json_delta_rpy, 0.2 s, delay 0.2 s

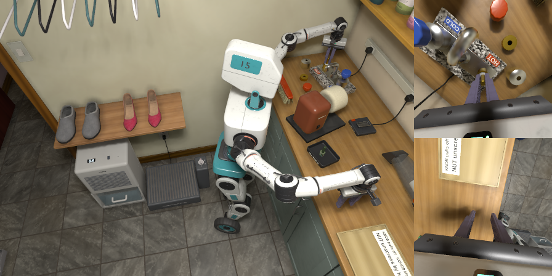R 518 -347 108, 0 0 -100, -92 -38 0, 47. L 461 629 105, 1 1 -100, -99 15 -1, 13. Base. Camera 104 -977 1310, -17 57 -80, 97 23 -5

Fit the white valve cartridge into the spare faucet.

{"left": {"position": {"x": -0.1, "y": -0.2, "z": -2.9}, "grip": 0.00}}
